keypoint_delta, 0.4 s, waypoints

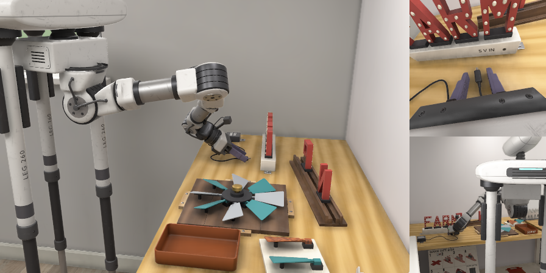R 144 518 1377, 82 57 3, 3 1 -100, 40. Base. Camera 535, 0 31 95, 100 -1 0

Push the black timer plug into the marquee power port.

R500500500501500461499499541
